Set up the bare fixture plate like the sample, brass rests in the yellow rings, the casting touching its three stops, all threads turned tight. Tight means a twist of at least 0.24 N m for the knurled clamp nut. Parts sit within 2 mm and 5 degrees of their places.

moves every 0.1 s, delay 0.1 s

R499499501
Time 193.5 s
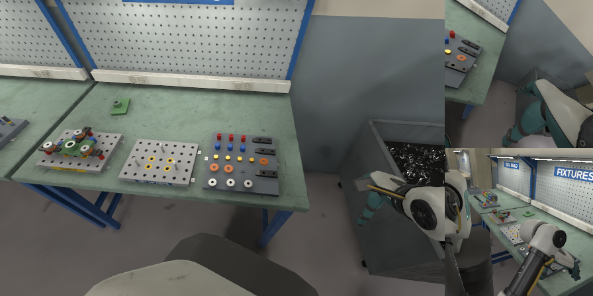C551 R588616299500600500543500591096t515488623i521606624m504606625r487607622l472604602e600608213 E525551

hold
Ri501500500r500489501l500498501
R498498500i502500500m501500500r500458494l502476507
Ri502500500m502500500r502437467l506446496
Rm502500500r503450448l507439468
Rl505462455
Rl501489465
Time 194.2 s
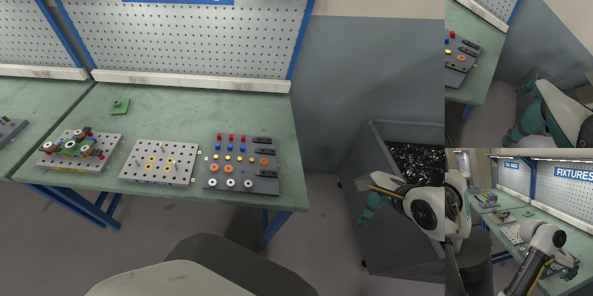C551 R588615299500600500543500591096t515488623i523605624m506606625r489543590l477549597e600608213 E525551

Rl500501487
Rr500501495l501500495
Rl501501496 B500502501
Rr500500498l501500498 B499507504
R498499501r500500499l500501499 B499514508
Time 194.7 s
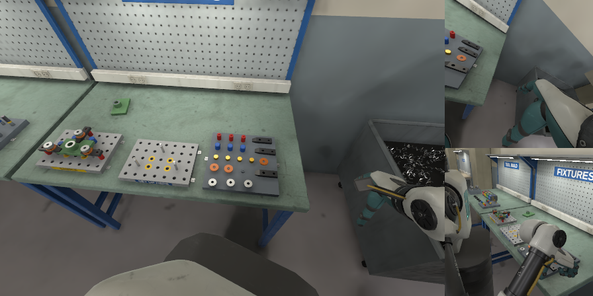C551 R588615299500600500543500591096t515488623i523606624m506606625r490540567l479538561e600608213 E525551

B498522513
B497529517
B496536521
B496542524
B495548528
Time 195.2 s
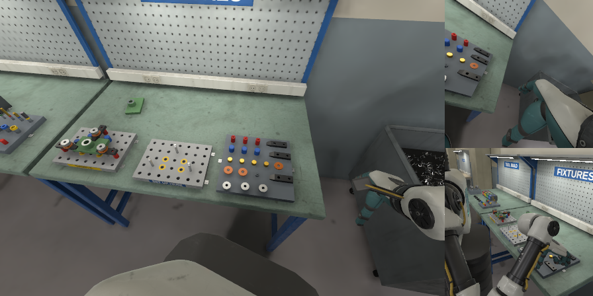C551 R587615299500600500542500591096t515488623i523606624m506606625r490540566l479539560e598609214 E525551

B494551530
B493556533
B492561536
B492564537
B492566538
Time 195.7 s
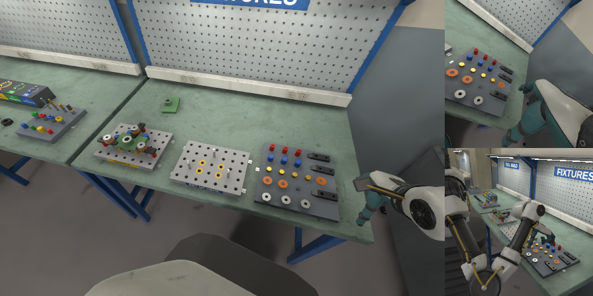C551 R588616299500600500543500591096t515488623i523606624m506606625r490540566l479539560e599608213 E525551

B492567539
B492567540
B492567539
B492566539
B492563537
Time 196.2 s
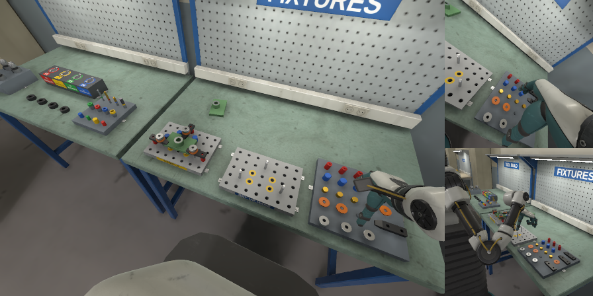C551 R588616299500600500543500591096t515488623i523606624m506606625r490540566l479539560e600608212 E525551

B492560535
B493558534
B494554532
B495548529
B495542525
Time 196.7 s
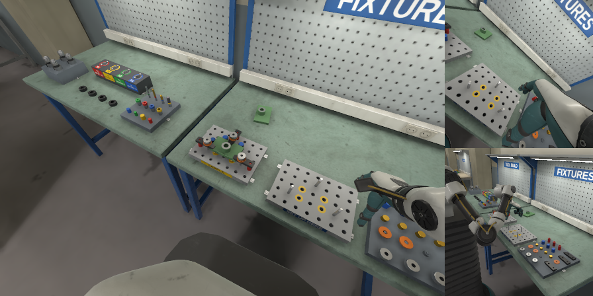C551 R589616299500600500543500590096t515488623i523606624m506606625r490540566l479539560e601608212 E525551

B496537521
B497531518
B497523514
B498516510
B499509505
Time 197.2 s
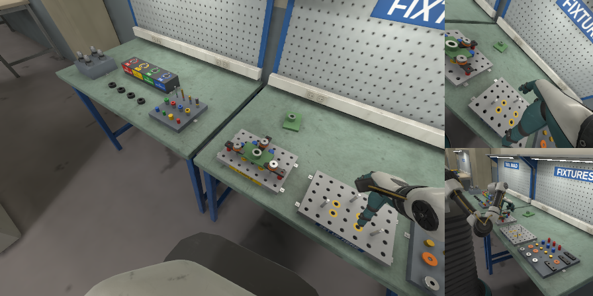C551 R589615299500600500543500590096t515488623i523606624m506606625r490540566l479539560e601607212 E525551

hold
hold
hold
hold
R495498502500500501500
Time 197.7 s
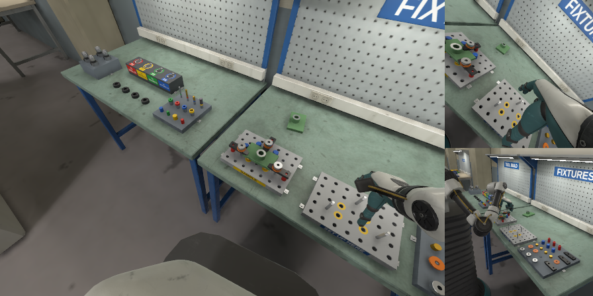C551 R589616299500600500543500590096t515488623i523606624m506606625r490540566l479539560e600607212 E525551

R493499502501500502500
R493500502501501504500
R492500501501501506500
R491500501502501508500
R488500502502501510500
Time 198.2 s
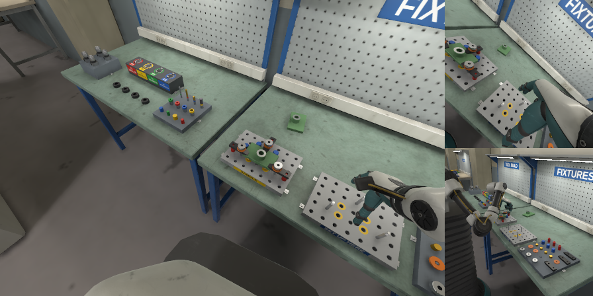C551 R586616300494600501543501590096t515488623i523606624m506606625r490540566l479539560e600608212 E525551

R486499503502502512500
R484498503502503514500
R482497502503503516500
R481496502503504518500
R481495502502505520500
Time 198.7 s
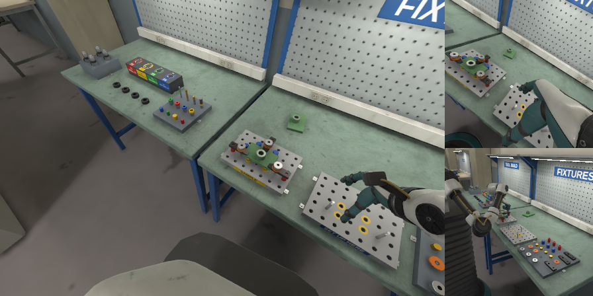C551 R578616301472596506546507589096t515488623i523606624m506606625r490540566l479539560e600608210 E525551

R481493502501506522500
R480491502501506524500
R480488503501507526500
R481485503500509527500
R483482503499510530500
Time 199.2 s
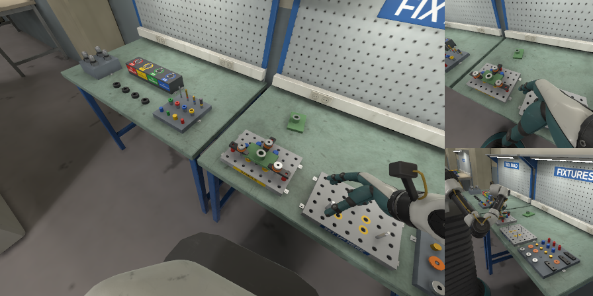C551 R568611302438577514549524584096t515488623i523606624m506606625r490540566l479539560e600607207 E525551

R486479504498511532500
R490476505497512534500
R494475506495513536500
R499473507494514538500
R506471508492515540500
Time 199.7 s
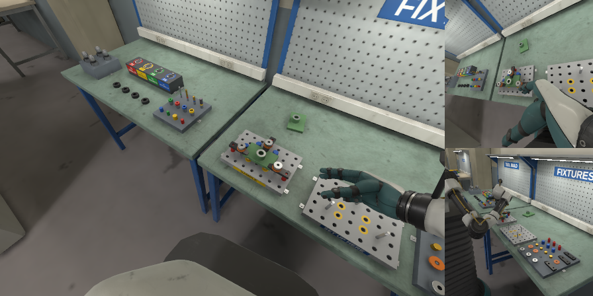C551 R561599305410533528542554573096t515488623i523606624m506606625r490540566l479539560e600606202 E525551

R513470509491516541500
R520471511490517544500
R527474512489517545500
R535477512487518547500
R543481512486518549500
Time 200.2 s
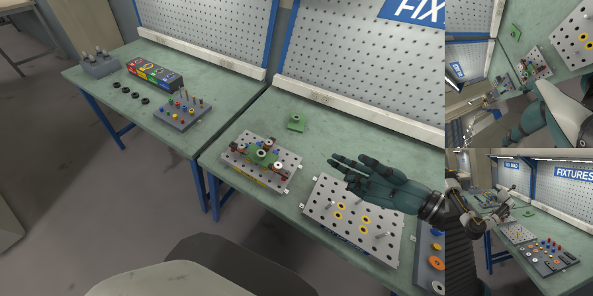C551 R569583310420472554507584554096t515488623i523606624m506606625r490540566l479539560e601603197 E525551

R551487512486519550500
R557494511486519551500
R562501509486520552500
R568504507488522552500
R566505505491524547500
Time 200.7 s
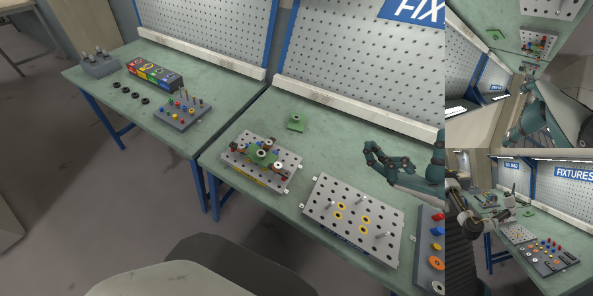C551 R600577316486445582446574541096t515488623i523606624m506606625r490540566l479539560e601600192 E525551

R563507502492526542500
R557510498493526538500
R552514494494525534500
R548517491494525532500
R543520488494525530500
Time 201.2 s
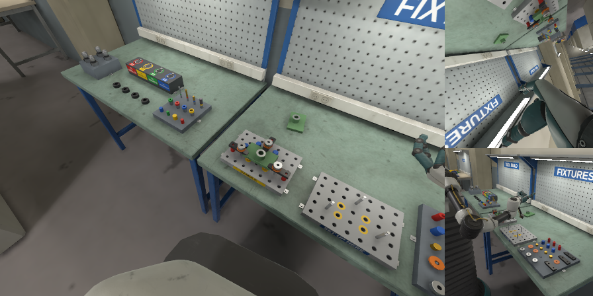C551 R635583315556472578428531562096t515488623i523606624m506606625r490540566l479539560e603596188 E525551

R537523485494525528500
R533527482493525527500
R528531478492525526500
R521533475491524525500
R517535471490524525500
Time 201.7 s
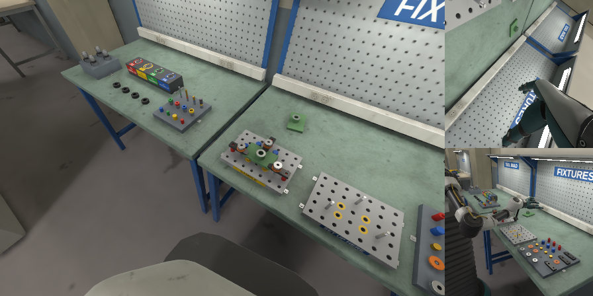C551 R656599304587518546452508587096t515488623i523606624m506606625r490540566l479539560e604592186 E525551

R512535467489524525500
R507535465488524524500
R505535464487522523500
R506531471488516521500
R509524479490510518500
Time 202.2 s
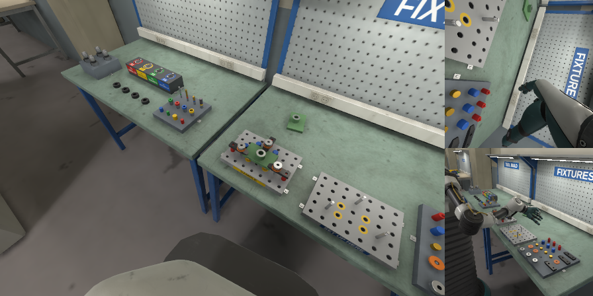C551 R662619286580560503487513598096t515488623i523606624m506606625r490540566l479539560e607586185 E525551

R509518487493505516500
R507514490494502515500
R506511492496501515500
R504509492497501515500
R502506493498502514500
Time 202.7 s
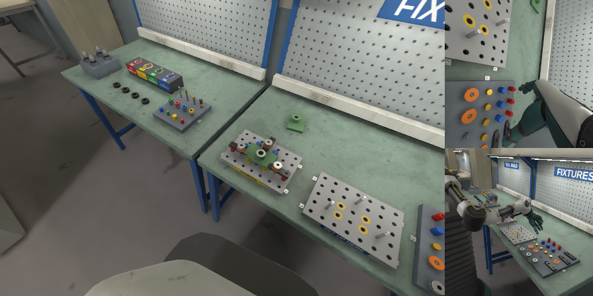C551 R665631277558580486492523597096t515488623i523606624m506606625r490540566l479539560e610582187 E525551

R500504494499501514500
R499502495500501513500
R498500496501501513500
R497499497501500512500
R496497498502500511500
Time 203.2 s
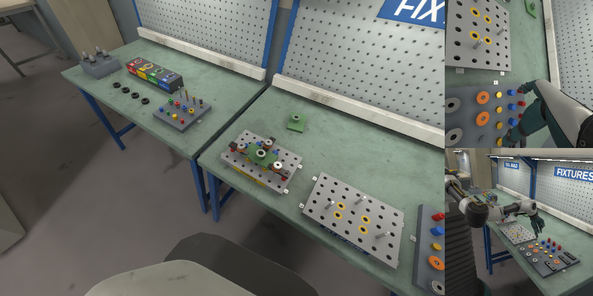C551 R665634274537592485488521597096t515488623i523606624m506606625r490540566l479539560e613578189 E525551

R495496499503500511500
R495494500503500510500
R496493501503500510500
R496493501503500509500
R495492502504500508500
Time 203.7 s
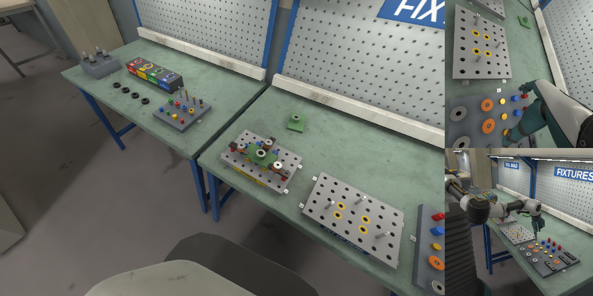C551 R663633273519597489485514598096t515488623i523606624m506606625r490540566l479539560e614573190 E525551

R495492501503500507500
R496492501503500506500
R496492502503500506500
R496492502503500505500
R496493502503500504500
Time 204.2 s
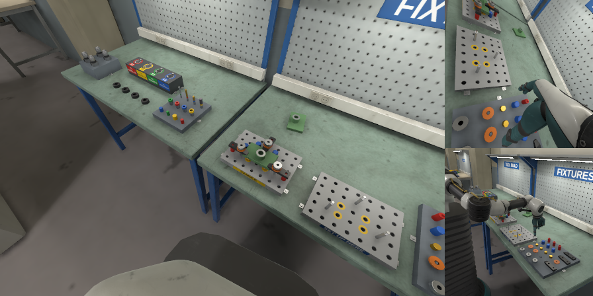C551 R661630274507600495483506598096t515488623i523606624m506606625r490540566l479539560e615571190 E525551

R497494501503500504500
R497494501502500503500
R498495501501500502500
R498496501501500501500
R498497500
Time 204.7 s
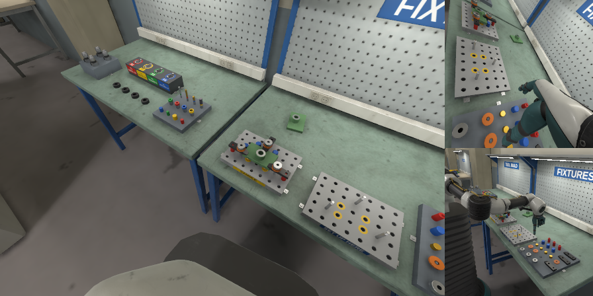C551 R659627275501600499483501599096t515488623i523606624m506606625r490540566l479539560e616569190 E525551

hold
hold
hold
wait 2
R497498500
R496497501
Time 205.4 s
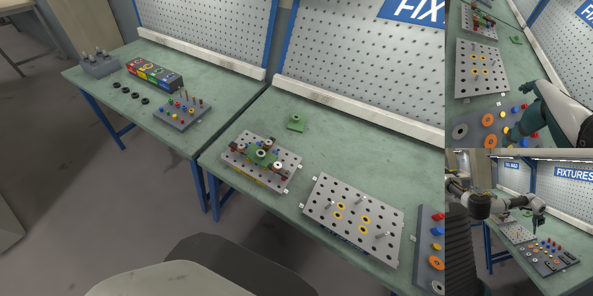C551 R659627275500600500483500599096t515488623i523606624m506606625r490540566l479539560e616568190 E525551

hold
hold
hold
E496500
E478499
E448499
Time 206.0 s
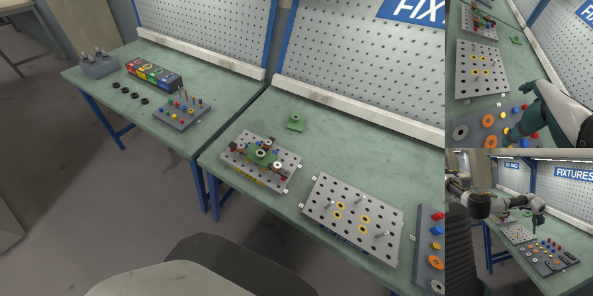C551 R658627277500600500482500598096t515488623i523606624m506606625r490540566l479539560e616567191 E524551

E413498
E383497
E366496
E362496
E374496
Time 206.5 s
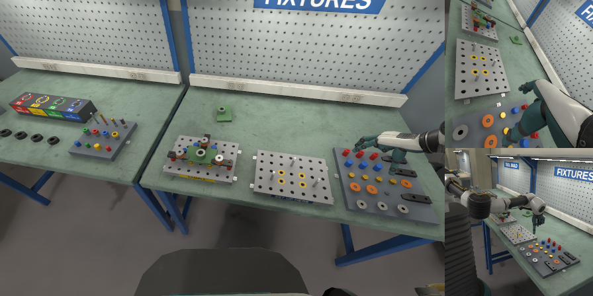C551 R616627349500600500436500577096t515488623i523606624m506606625r490540566l479539560e622568254 E495551

E400497
E438498
hold
hold
hold
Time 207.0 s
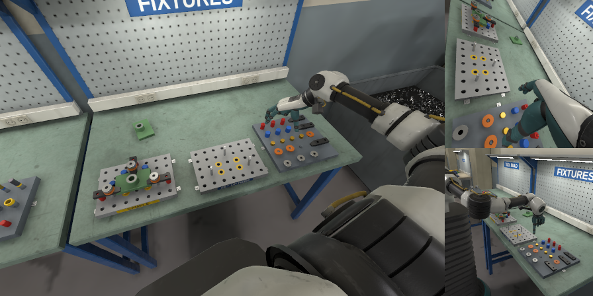C550 R557627387500600500410500544096t515488623i523606624m506606625r490540566l479539560e602568302 E470550

hold
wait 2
R499508498t500504501i500494501m500495500
R499518498t500512501i500485501m500488500
R499526499499499500500i500486501m500488500
R500528499t500513500i501489500m500488500
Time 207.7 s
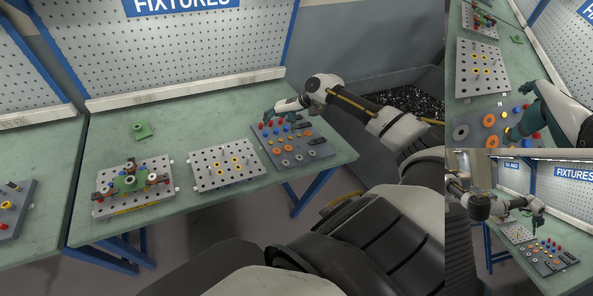C550 R556631387500600500410500544091t515493624i523598626m506601625r490540566l479539560e601572303 E470550

R499524499t500512500i501489500m500488500
R499517499t500513500i500489500m500488500
R499511499t500513500i500489500m500488500
R499508498t500511500i500488500m500488500
Rt500510500i500489500m500488500
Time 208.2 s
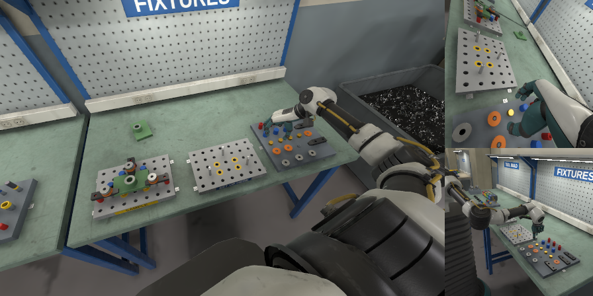C550 R556642387500600499410500543052t515513624i524579626m506581625r490540566l479539560e596584302 E470550

R500500499t500509500i500494500m500495500
Rt500502500i500497500m500495500
Rt500503500
Rt500501500i500498500m500498500
Rt500507499i499496499m500497499r500500498l500500498
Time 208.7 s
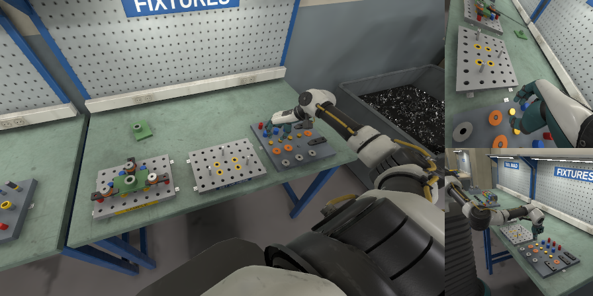C550 R557644387500600499410500543031t515523624i524568626m506569625r490540566l479539560e595585302 E470550

Rt500502499i500499499m500498499r500500499l500500499
Rt500501500i500501500m501500500r500500501
R499498499t500498501m500501501r500500501l500500501
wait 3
R499498499
hold
hold
R499488499
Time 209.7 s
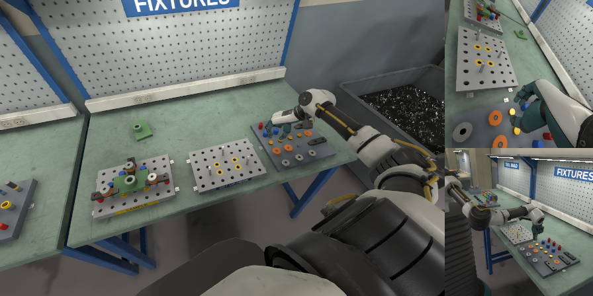C550 R557643387500600499410500543027t515525625i524568625m506568626r490540566l479539560e595585302 E470550

R497477498
R489466494
R477463487
R463472480
R454487476
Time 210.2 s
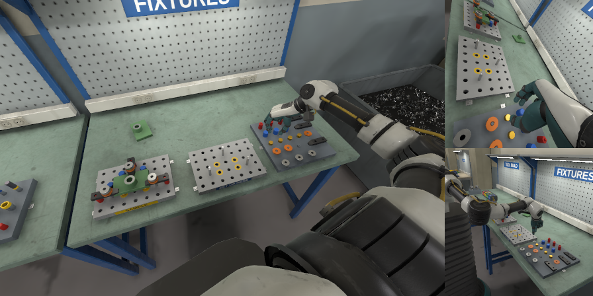C550 R552632385500600500410500543027t515525625i524568625m506568626r490540566l479539560e600574302 E470550

R455497478
R462499482
R472499486
R482499491
R490499495
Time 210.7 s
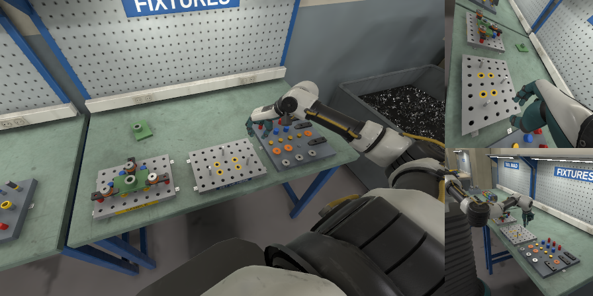C550 R533629376500600499410500543027t515525625i524568625m506568626r490540566l479539560e599579301 E470550

hold
hold
hold
hold
R508501502
R518505505
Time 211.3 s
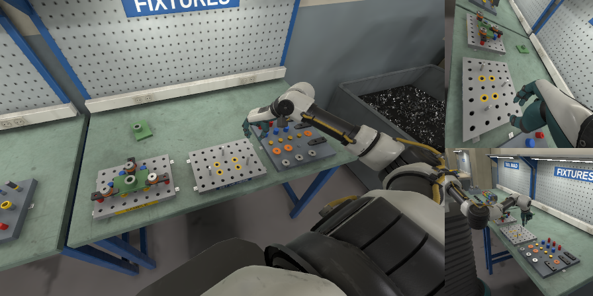C550 R531629375500600499410500543027t515525625i524568625m506568626r490540566l479539560e598582301 E470550

R532510510
R542514513
R546517514
R543519513
R534522510
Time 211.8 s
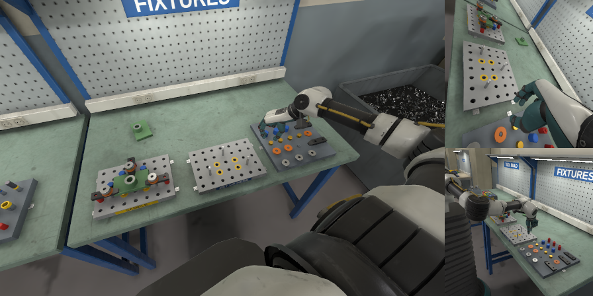C550 R550637381500600499410500543027t515525625i524568625m506568626r490540566l479539560e602569301 E470550

R522522506
R511519502
R504514500
R500510499
R499507499
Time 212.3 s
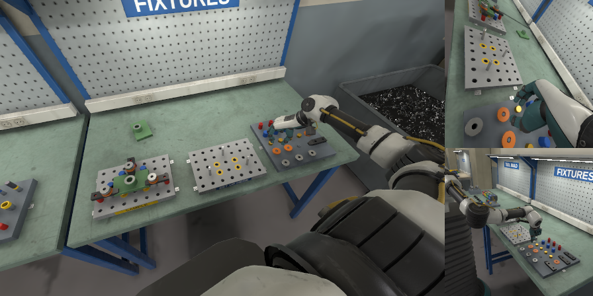C550 R558647383500600499410500543027t515525625i524568625m506568626r490540566l479539560e600579300 E470550

R498504499
hold
hold
hold
R500492499
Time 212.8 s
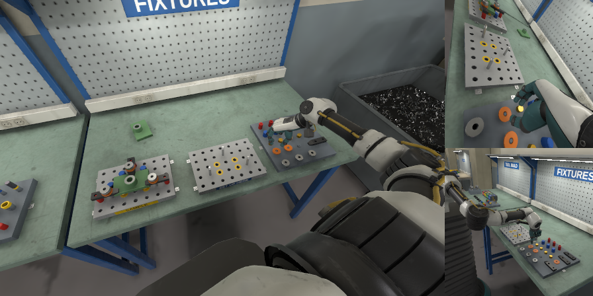C550 R558649383500600499410500543027t515525625i524568625m506568626r490540566l479539560e598583299 E470550

R500486499
R499481499
R499480499
R499483499
R499487499
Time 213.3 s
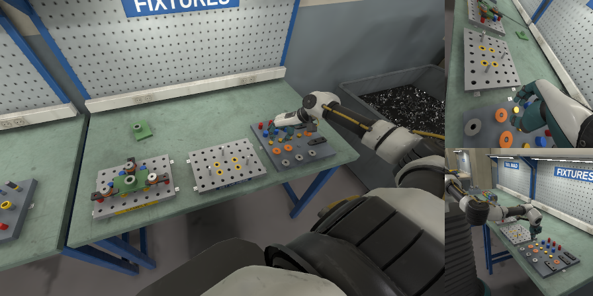C550 R558642383500600500410500543027t515525625i524568625m506568626r490540566l479539560e601575300 E470550

R499492499
hold
hold
hold
B496502500
B485504500
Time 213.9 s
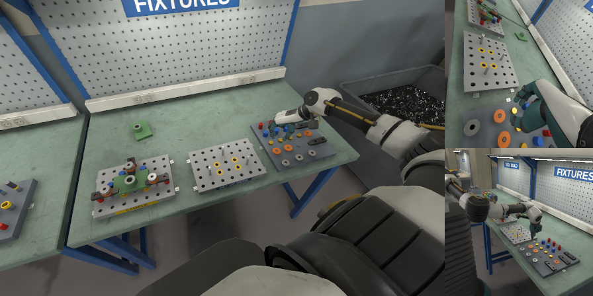C550 R558640383500600499410500543027t515525625i524568625m506568626r490540566l479539560e602571301 E470550

B475506501
B473506501
B482504500
hold
hold
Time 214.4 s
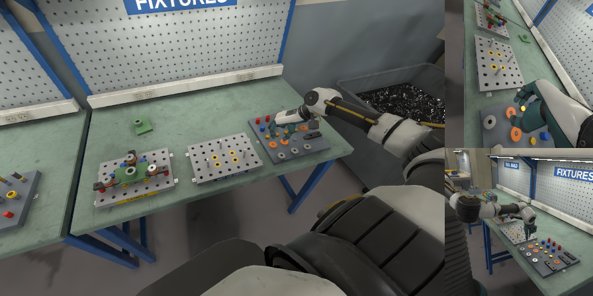C550 R558639384500600500410500543027t515525625i524568625m506568626r490540566l479539560e602570303 E470550

hold
hold
hold
hold
hold
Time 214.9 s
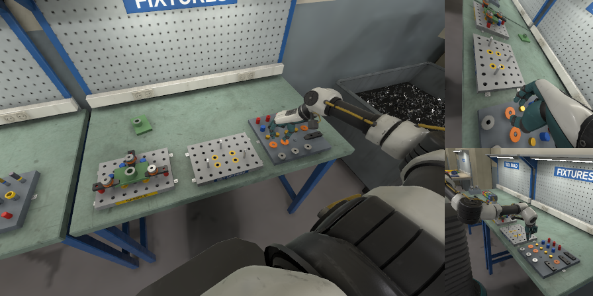C550 R558640383500600499410501543027t515525625i524568625m506568626r490540566l479539560e602571299 E470550

hold
hold
hold
R494499503500509500500
R490498505500518500500
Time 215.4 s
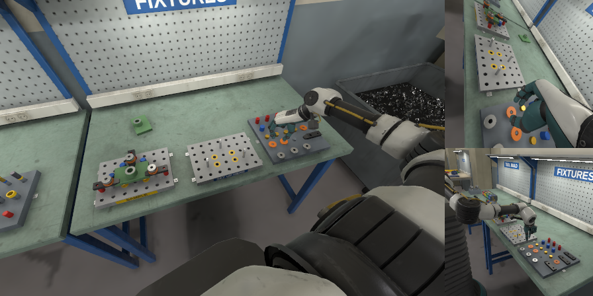C550 R558640383500600499410500543027t515525625i524568625m506568626r490540566l479539560e602571301 E470550

R486498507500525499500
R484498508500529499500
R482499510501532500500
R482499512501533501500
R483499513501533500500
